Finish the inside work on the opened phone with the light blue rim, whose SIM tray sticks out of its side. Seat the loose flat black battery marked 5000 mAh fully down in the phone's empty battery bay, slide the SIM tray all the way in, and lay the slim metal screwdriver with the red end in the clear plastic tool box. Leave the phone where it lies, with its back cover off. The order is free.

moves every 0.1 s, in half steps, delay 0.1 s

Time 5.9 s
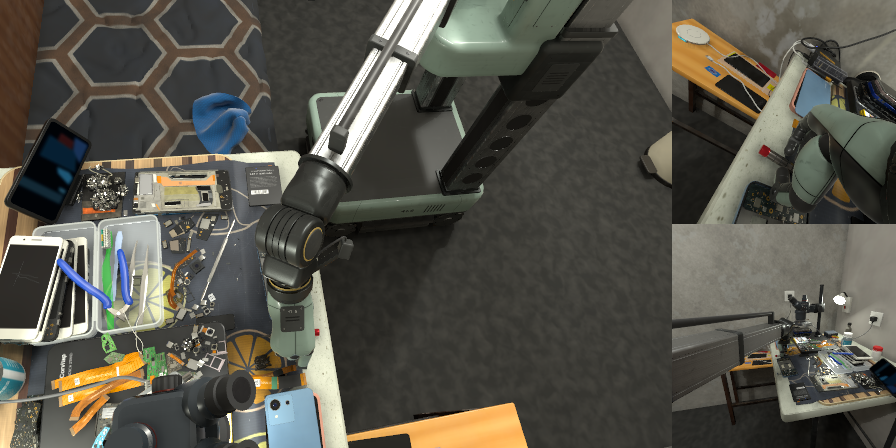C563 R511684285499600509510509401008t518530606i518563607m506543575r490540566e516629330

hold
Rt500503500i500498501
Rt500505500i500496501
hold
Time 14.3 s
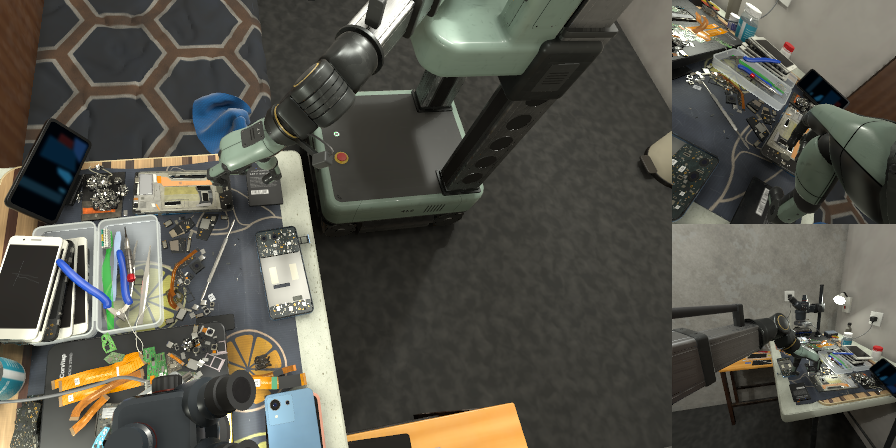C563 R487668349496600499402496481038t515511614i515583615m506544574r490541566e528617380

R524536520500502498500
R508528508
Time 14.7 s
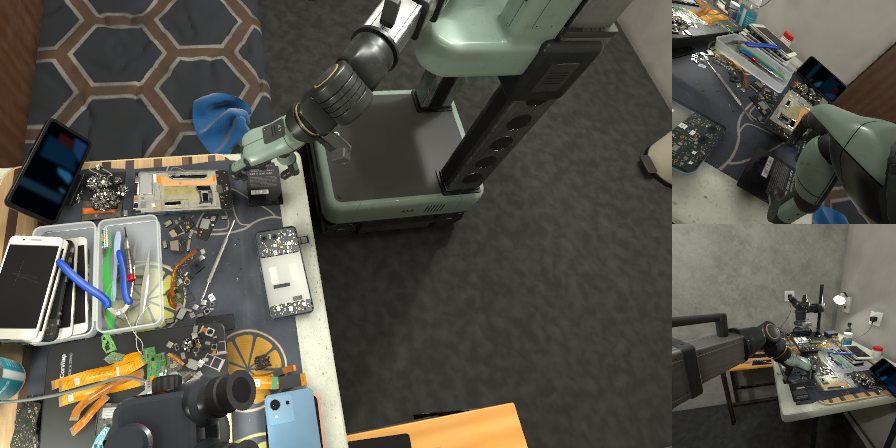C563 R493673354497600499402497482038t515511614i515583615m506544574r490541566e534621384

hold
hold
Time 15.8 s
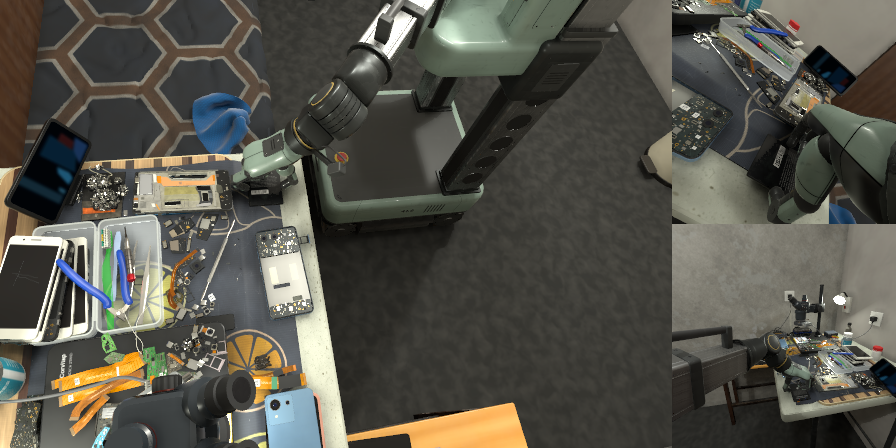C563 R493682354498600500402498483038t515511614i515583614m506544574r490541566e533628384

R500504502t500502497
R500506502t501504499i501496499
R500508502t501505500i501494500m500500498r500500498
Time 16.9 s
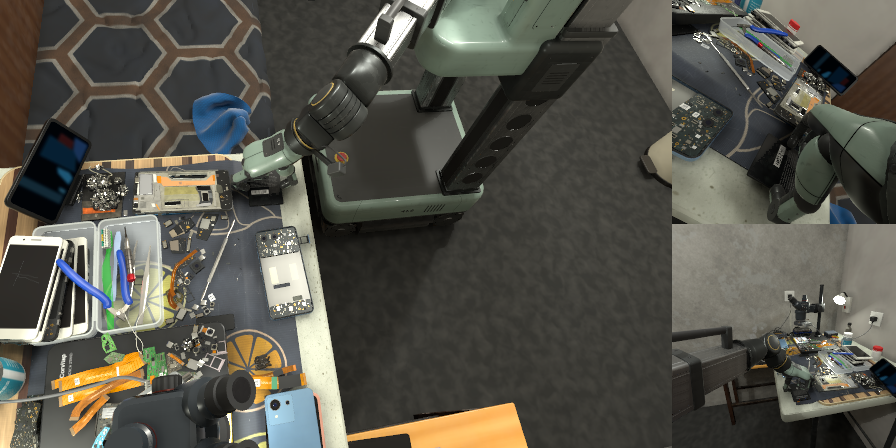C563 R493682354498600500402498483035t515513612i515582613m506544567r490541559e533628384

R500468500
R501458496m500500497r500501498
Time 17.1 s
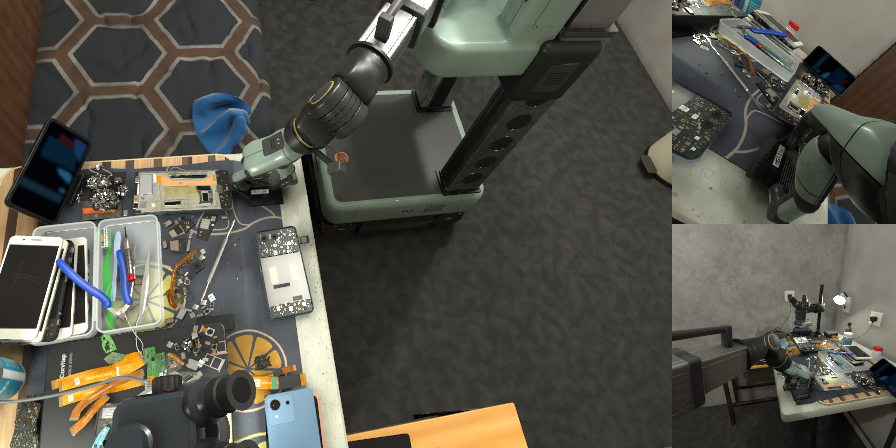C563 R493681354498600500402498483035t515513612i516581613m506544566r490542558e533628384

R505456481
R510460461500498500500
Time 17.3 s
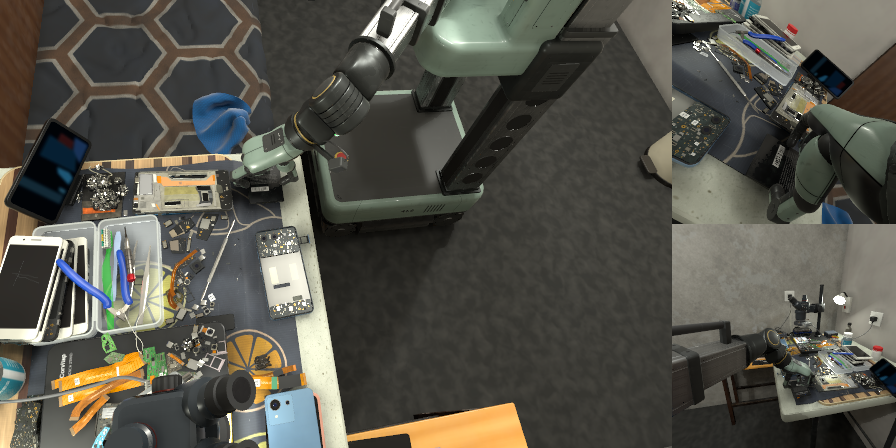C563 R493677353498600500402498483035t515513612i516582613m506544564r490542557e533625384

R516474434500496500500
R523486415500496498500
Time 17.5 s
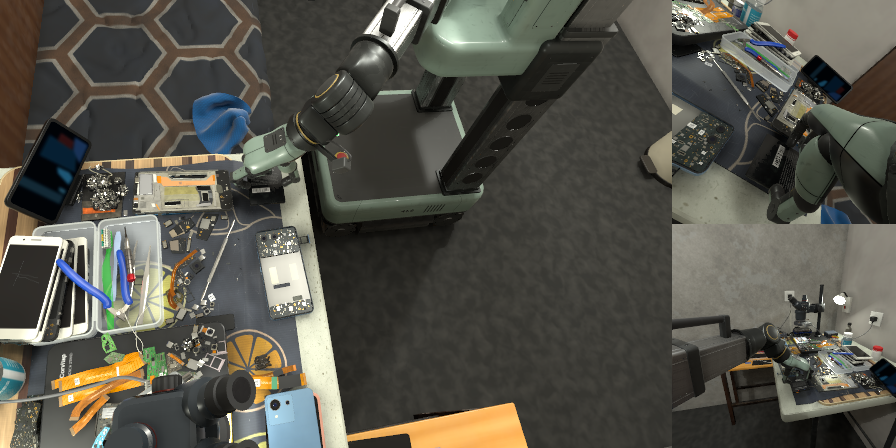C563 R494675351498600500402498482035t515513612i516581613m506544563r490543557e534622382

R527494399500496498500
R528496394499496498500
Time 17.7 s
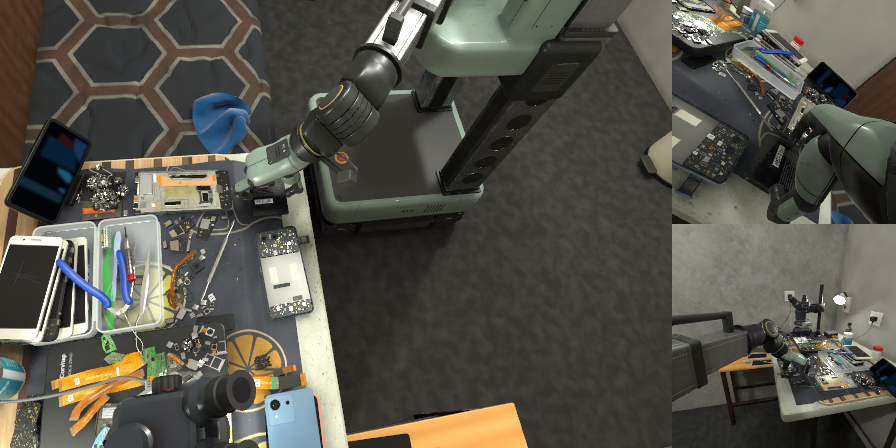C563 R496673343498600500402498481035t515513612i516581613m506544563r490543556e534621376

R529498390499494498500
R529498392499494498500
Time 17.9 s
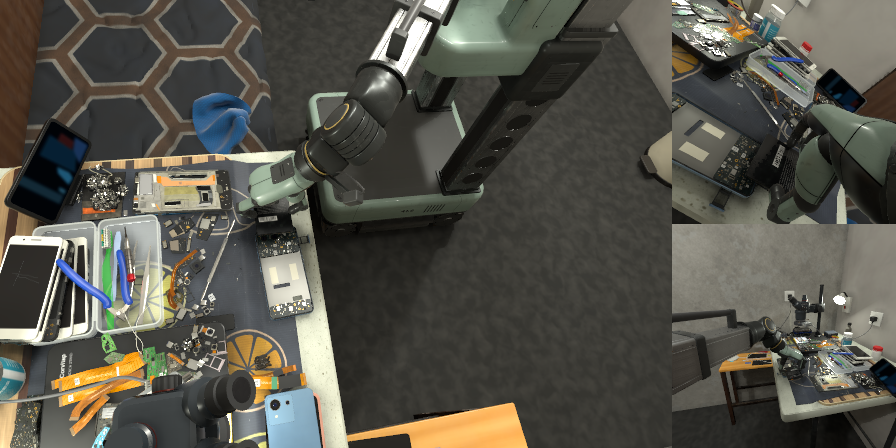C563 R499673334498600500402498480035t515513612i516581613m506544563r490543556e536621368

R529498392500494498500
R527500398500496498500
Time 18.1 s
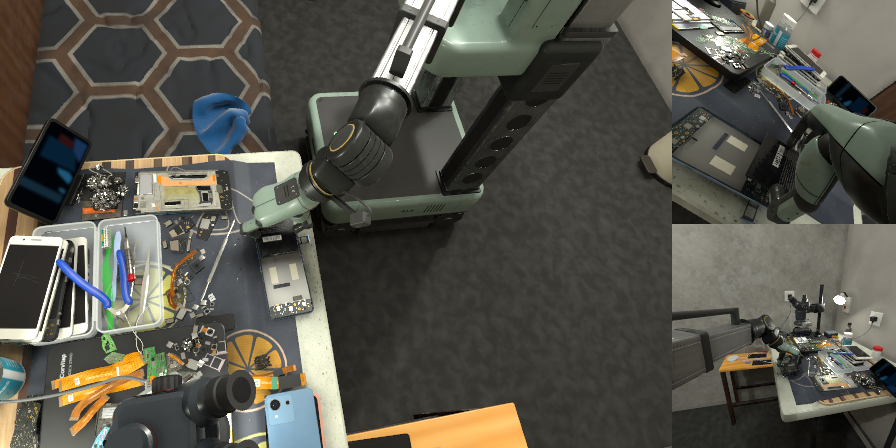C563 R501673325499600500402499478035t515513612i516581613m506544563r490543556e537621360

R525502407500496498500
R521508425499496498500
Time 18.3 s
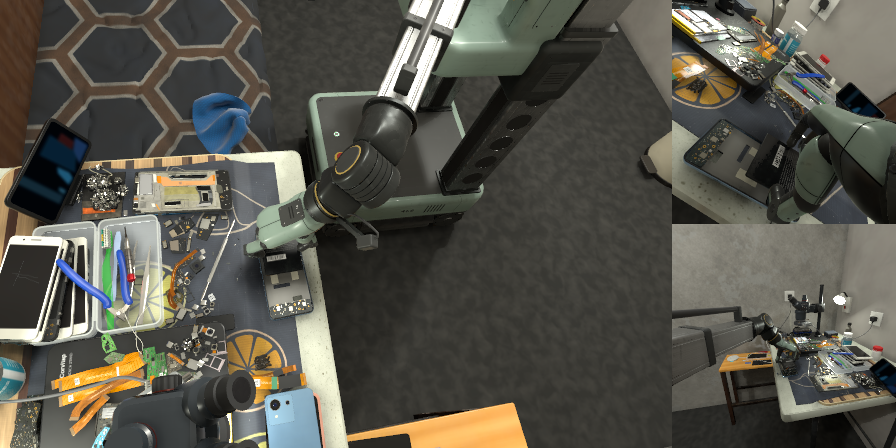C563 R503674316499600501403499477035t515513612i516581613m506544563r490543556e538621352

R512516451
R506522475
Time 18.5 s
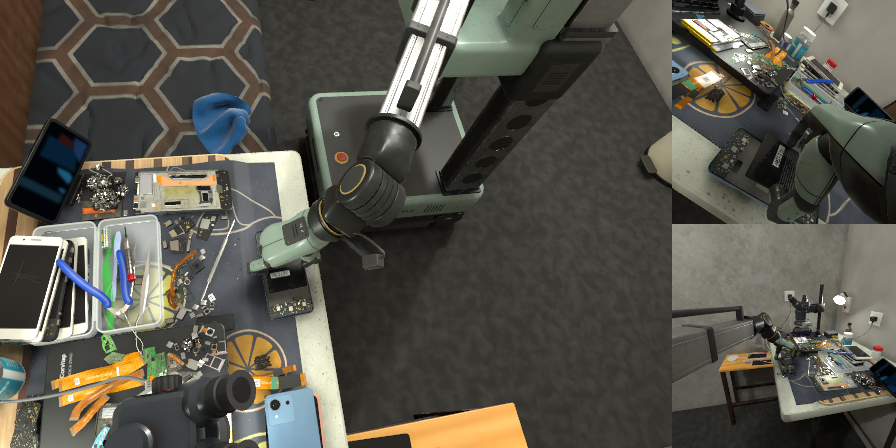C563 R505674310500600501403500476035t515513612i516581613m506544563r490543556e539621345

R502518492
R500510498
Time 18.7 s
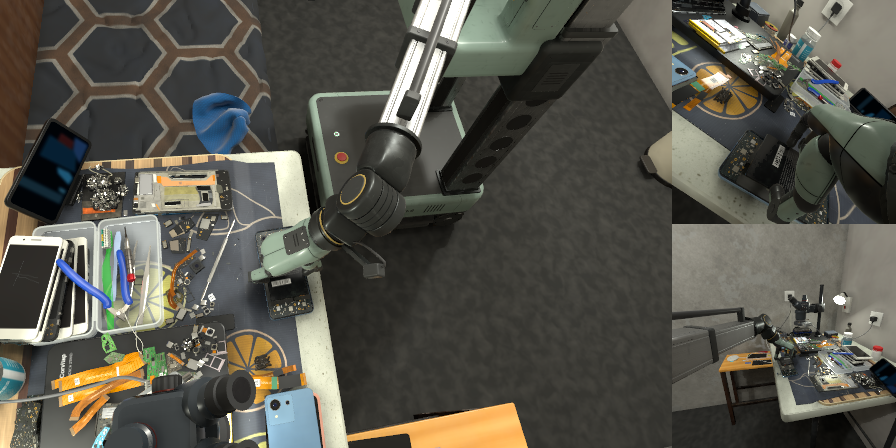C563 R505676308500600500403500476035t515513612i516581613m506544563r490543556e539623342

hold
hold
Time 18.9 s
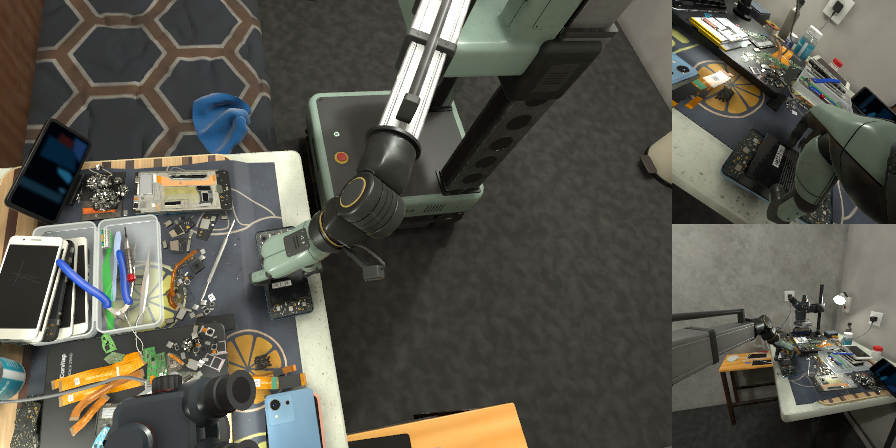C563 R506677308500600500403500476035t515513613i516581613m506544563r490543556e539624342

hold
R498504501
R497510503
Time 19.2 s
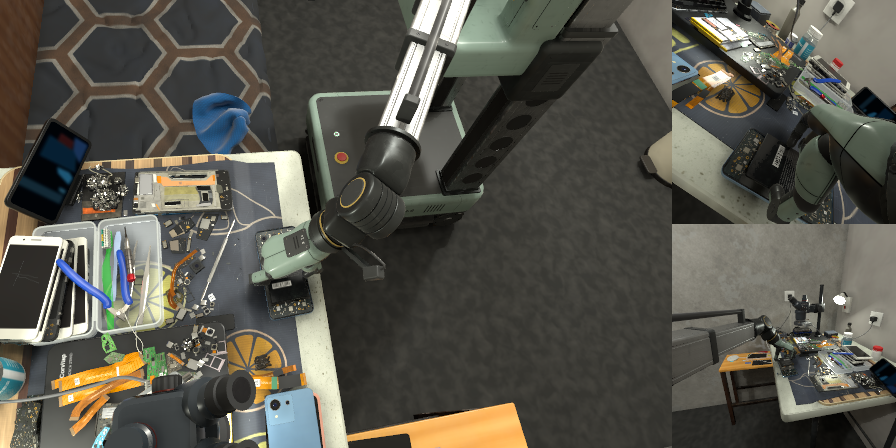C563 R506677308500600500403500476035t515513613i516581613m506544563r490543556e539624342

R497514503
R499514504
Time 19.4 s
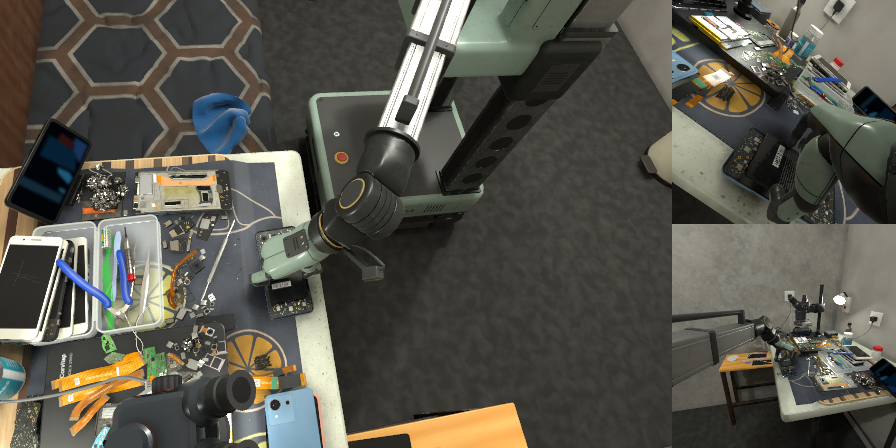C563 R505679308500600500403500475035t515513613i516581613m506544563r490543556e539625342

R500514502
R500512502
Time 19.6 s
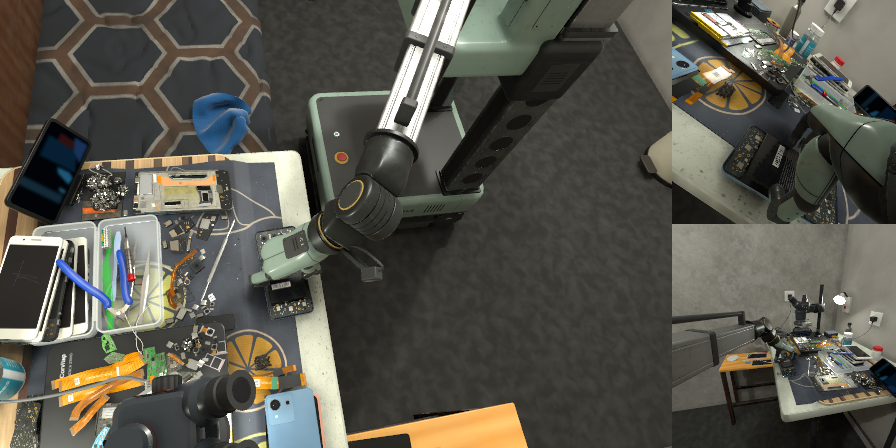C563 R505680308500600500403500475035t515513613i516581613m506544563r490543556e539626342

R500508502
hold
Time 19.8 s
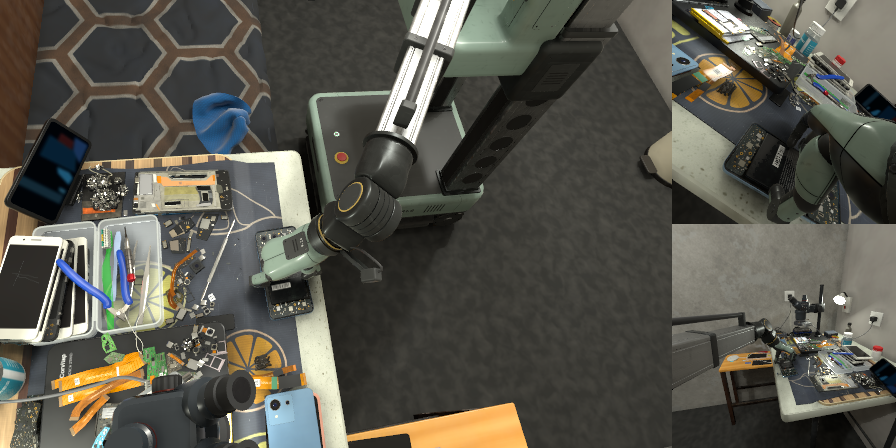C563 R506681308500600500403500475035t515513613i516581613m506544563r490543556e539627342

hold
Rt501507499i500492499m500501499
R498498501t500503500i500497500m500501500
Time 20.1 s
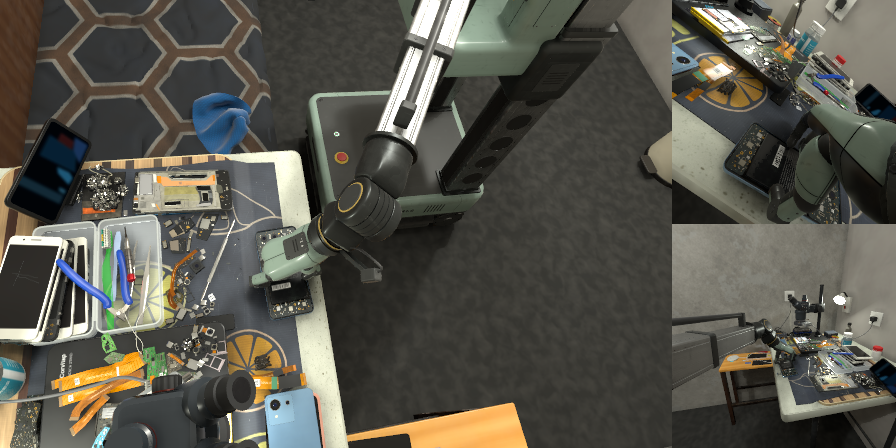C563 R506681308500600500403500475035t515513612i516582613m506544563r490543556e539628342

R498494501t500500501i500500501m500499500
R498490501m500499501
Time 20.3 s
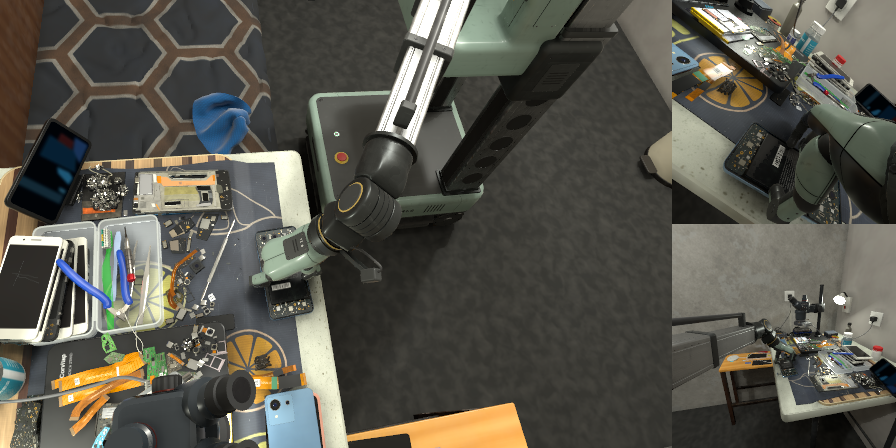C563 R506681308500600500403500475036t515513613i516581613m506545563r490543556e539628342

R500486502t500499501i500501501
R500484502t500498502i500502502m500500503r500499502
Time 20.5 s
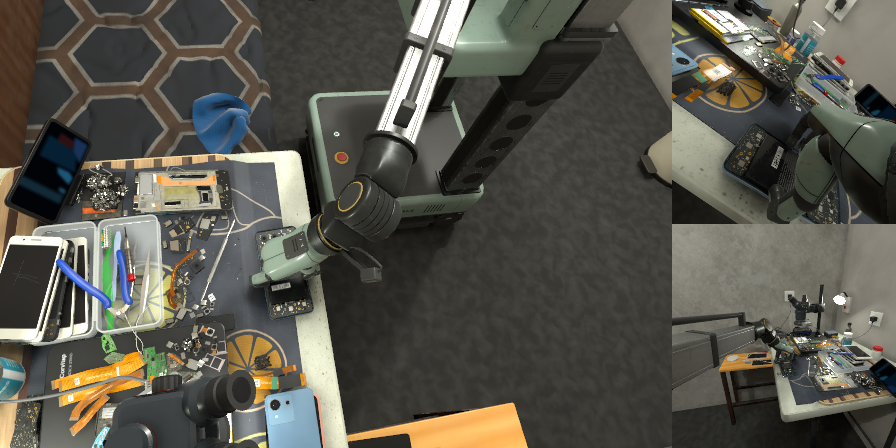C563 R505681308500600500403500475035t515513613i516581614m506544563r490543556e539627342

R505482503t500495507i500505507m500500506r500499505
R511480507t500493510i500507511m500500506r500499505
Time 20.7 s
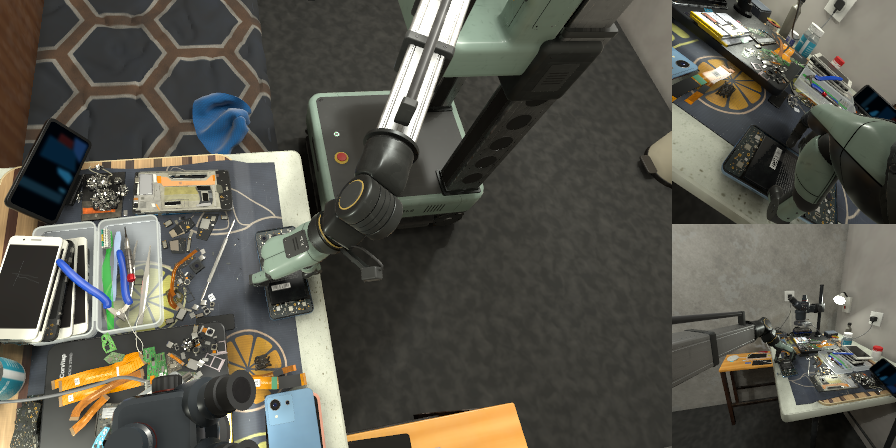C563 R505680308500600500403500476036t515512614i516583615m506544564r490542557e539626342

R523484514t498490508i500509508m500500506r500499506
R533490518t500490504i500510504m500500505r500499505
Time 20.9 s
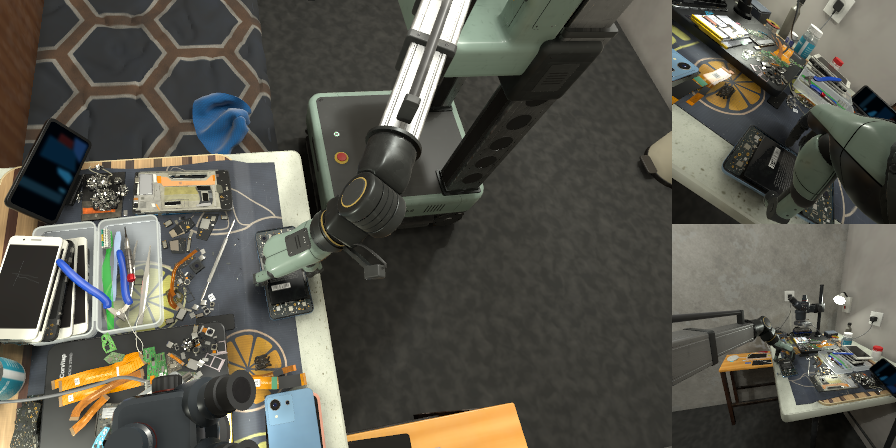C563 R507678309500600500403500476046t515506622i515589623m506544569r490541561e540625343

R540494522t501488502i500510501
R543498525t503490500i500508500
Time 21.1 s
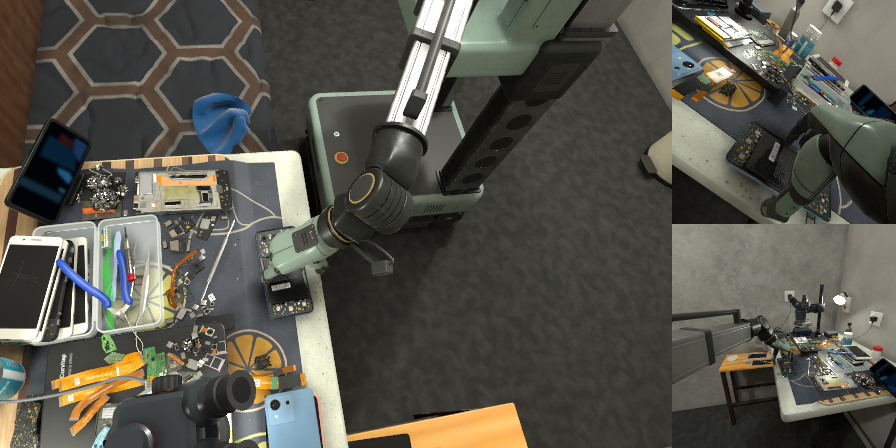C563 R510677310500600500403500475055t515499624i515596625m506543573r490541565e542624344

R543500525t501493500i500506499m500500501
R542502523t499495499
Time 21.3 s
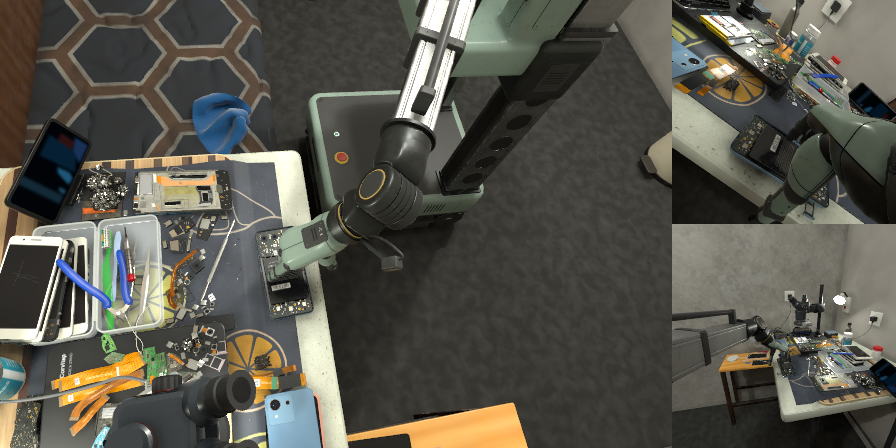C563 R513677312500600500403500476065t516493624i515602625m506544574r490540566e545624346

R531504518
R519508513
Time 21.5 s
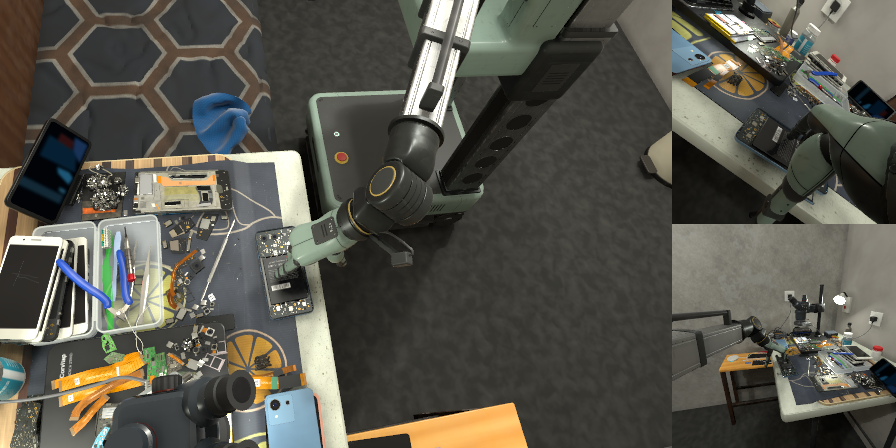C563 R517677314500600500403500475069t516490624i515604624m506543574r490540566e548624348

R509512506
R503514503
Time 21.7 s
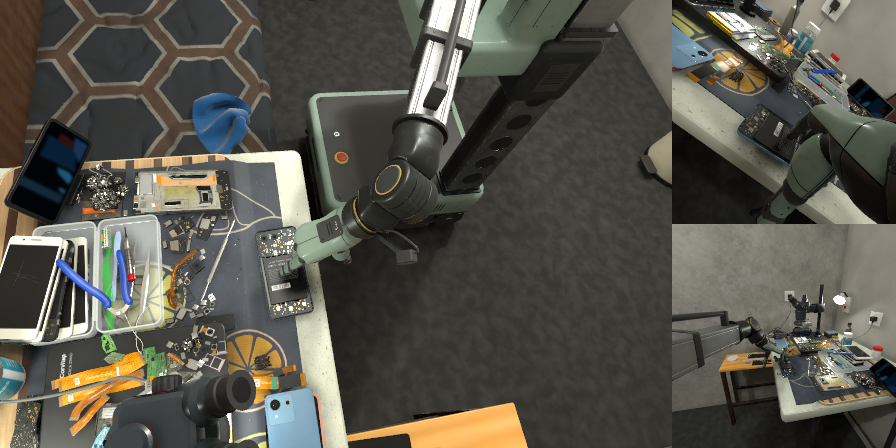C563 R518678315500600500403500476070t515489623i515604624m506543574r490540566e550625349

hold
R500506502
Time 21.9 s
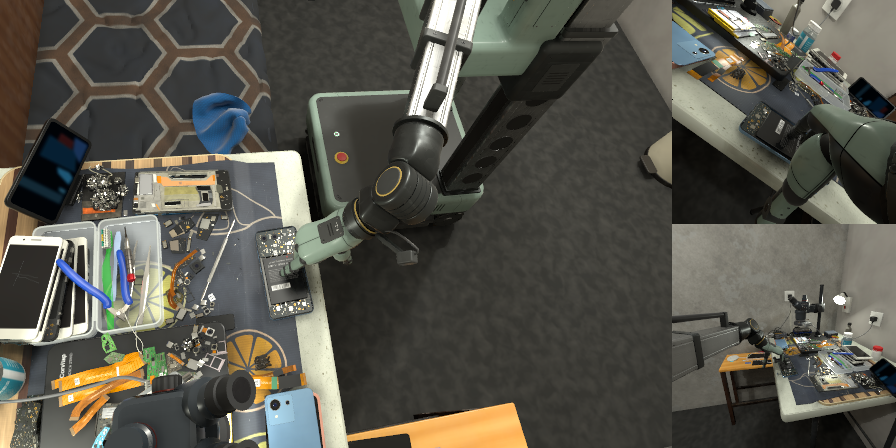C563 R518679315500600500403500476071t515489623i515605624m506543574r490540566e551626349

hold
hold
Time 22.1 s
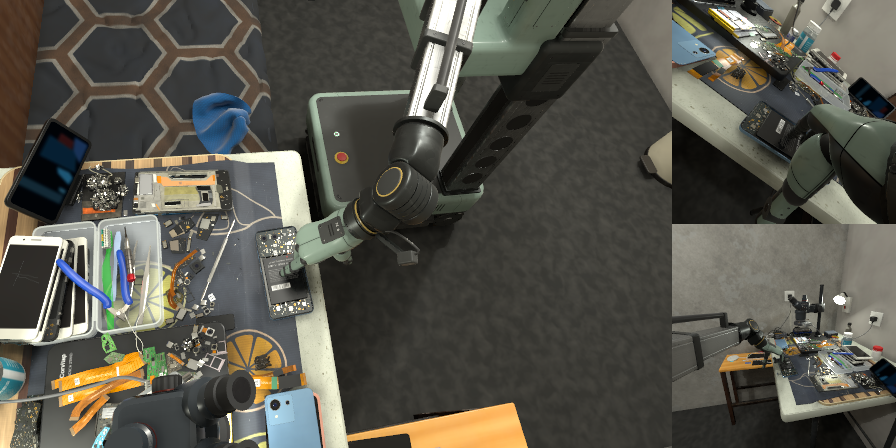C563 R519679315499600500403499475071t515489623i515605624m506543574r490540566e551626349

hold
R495488503
R490474506
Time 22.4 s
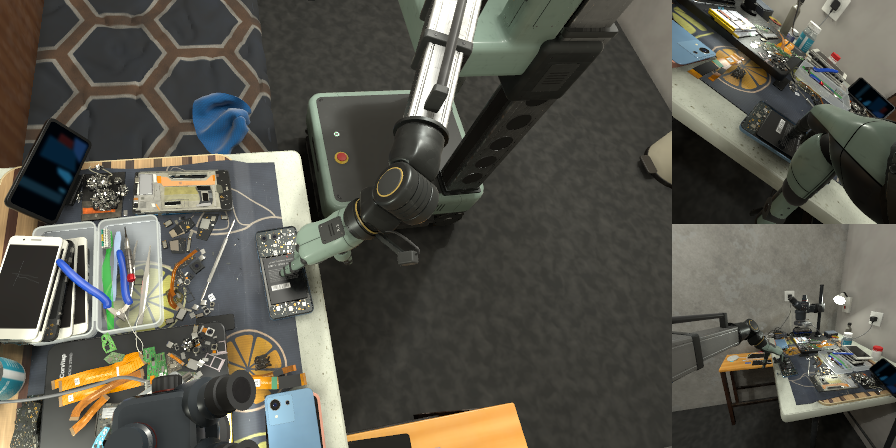C563 R519680315499600500403499475071t515489623i515605624m506543574r490540566e551626350

R472472520500500500500
R456480537500500502500
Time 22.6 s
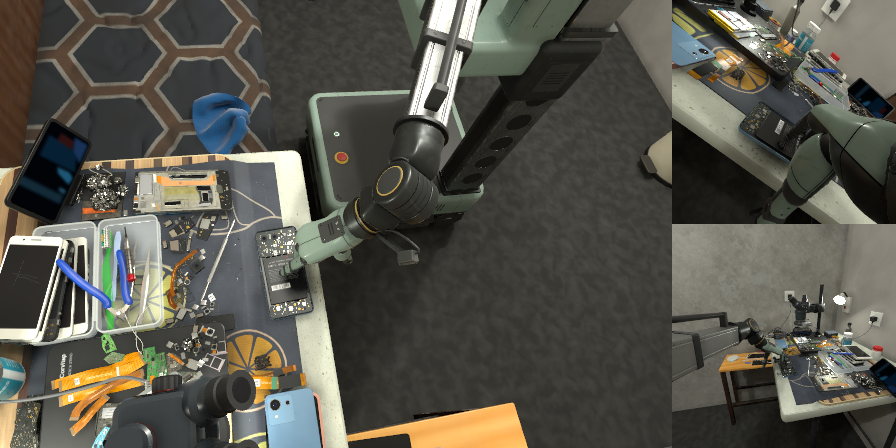C563 R518678315499600500403499475070t515489623i515605624m506543574r490540566e551625350

R441490549499500504500
R433496554499500504500
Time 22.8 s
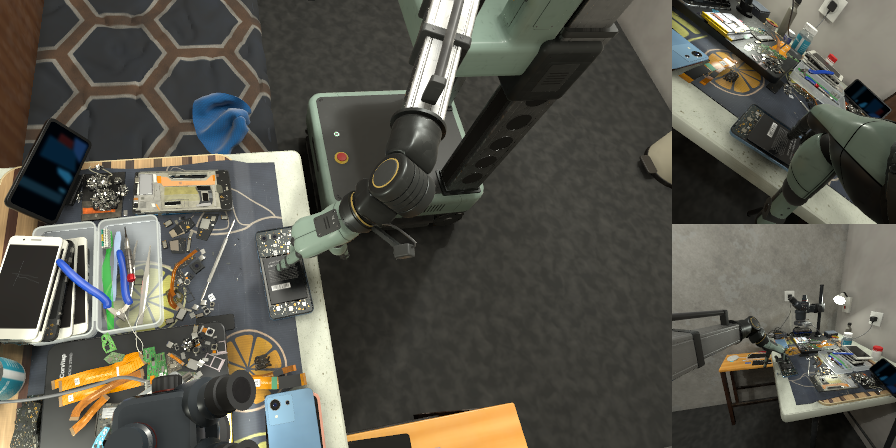C563 R515676317499600500403499475070t515489623i515604624m506543574r490540566e549624352

R441498547499500504500
R454500538499500504500
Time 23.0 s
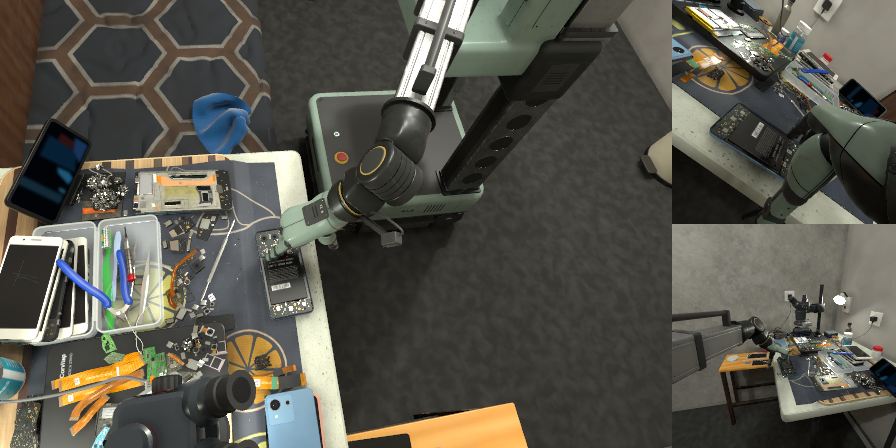C563 R510676321498600500403498475070t515489623i515604624m506543574r490540566e545624356

R471500524
hold
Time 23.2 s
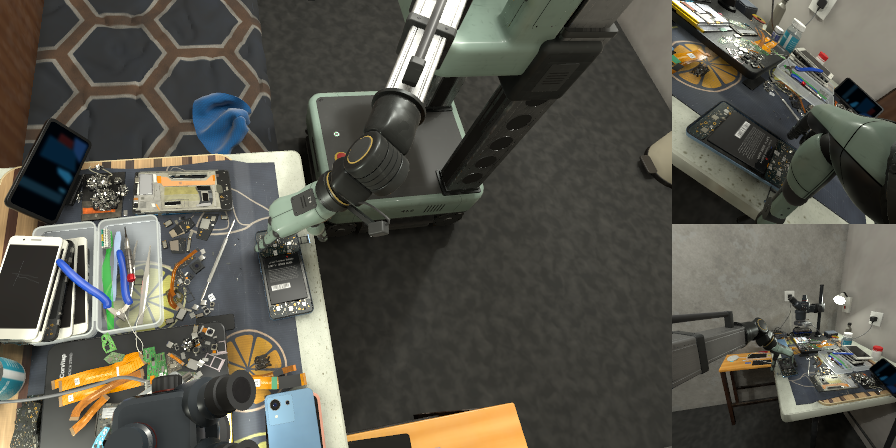C563 R506676325497600499403497475070t515489623i515604624m506543574r490540566e542624359

hold
hold
